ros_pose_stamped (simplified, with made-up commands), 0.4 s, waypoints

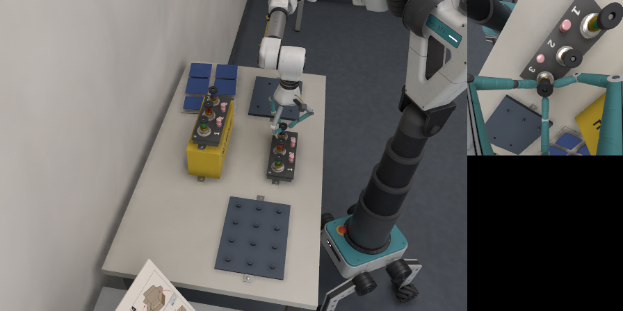R 349 -222 56, 0 0 -100, 93 -37 0, 34, tips 0 -23 168, 21 12 168, -20 12 168. Base. Camera 886 683 1063, -25 -63 -74, -94 35 2
pose: {position: {x: 0.3486, y: -0.2219, z: 0.0556}, orientation: {x: 0.828, y: 0.561, z: 0.001, w: 0.001}}
gripper: {position: 0.0343}
thumb: {thumb_x: 0.0000, thumb_y: -0.0233, thumb_z: 0.1675}
index: {index_x: 0.0207, index_y: 0.0119, index_z: 0.1676}
middle: {middle_x: -0.0201, middle_y: 0.0120, middle_z: 0.1677}
base: {forward: 0.0000, left: 0.0000, turn_left: 0.000}

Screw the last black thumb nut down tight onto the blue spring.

pose: {position: {x: 0.3483, y: -0.2213, z: 0.0558}, orientation: {x: 0.450, y: 0.893, z: 0.002, w: -0.001}}
gripper: {position: 0.0345}
thumb: {thumb_x: 0.0000, thumb_y: -0.0230, thumb_z: 0.1675}
index: {index_x: 0.0210, index_y: 0.0116, index_z: 0.1674}
middle: {middle_x: -0.0201, middle_y: 0.0120, middle_z: 0.1676}
